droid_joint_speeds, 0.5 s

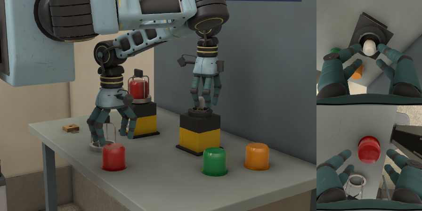R joints 96 16 -117 131 -103 67 111, 247 -26 88, 0 1 -100, -100 -9 0, 68, tips 19 -43 131, 19 42 131, -19 42 131, -19 -42 131. L joints 88 -4 -97 50 -87 83 86, 543 -40 149, 0 0 -100, 85 53 0, 30, tips 19 23 131, 19 -23 131, -19 -23 131, -19 23 131. Torso joints 780. Base. Camera -269 -1104 453, 51 83 -23, 85 -52 0

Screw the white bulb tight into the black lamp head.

[0.00, 0.00, 0.00, 0.00, 0.00, 0.00, 0.00, 0.38, 0.000, 0.000, 0.000, 0.000, 0.000, 0.000, 0.000, 0.000, 0.000, 0.000, 0.000, 0.000, 0.01, 0.09, -0.01, 0.05, 0.02, -0.01, 1.82, 0.73, 0.000, 0.000, 0.000, 0.000, 0.000, 0.000, 0.000, 0.000, 0.000, 0.000, 0.000, 0.000, 0.000, 0.000, 0.000, 0.000]
